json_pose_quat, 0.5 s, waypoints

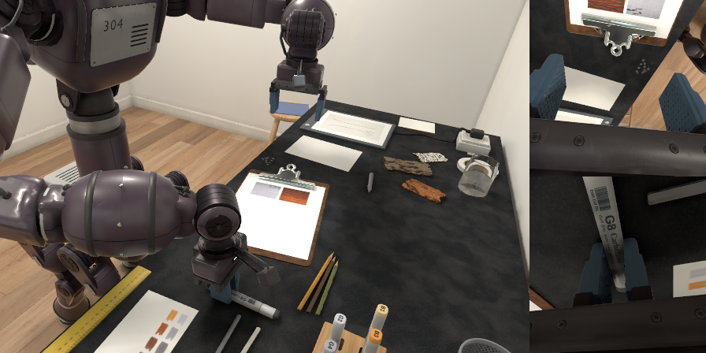R 667 -301 13, 7 1 -100, 0 -100 -1, 15. L 635 65 226, 0 0 -100, -99 -15 0, 94. Camera 897 -666 530, -35 77 -54, 89 44 6
{"right": {"position": [0.667, -0.301, 0.013], "rotation": [0.006, -0.999, -0.001, -0.037], "gripper": 0.015}, "left": {"position": [0.635, 0.065, 0.226], "rotation": [0.000, 0.760, -0.650, 0.000], "gripper": 0.094}}

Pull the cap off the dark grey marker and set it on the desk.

{"right": {"position": [0.666, -0.282, 0.072], "rotation": [0.004, -0.999, -0.009, -0.034], "gripper": 0.000}, "left": {"position": [0.673, 0.066, 0.211], "rotation": [-0.003, 0.848, -0.530, 0.000], "gripper": 0.054}}
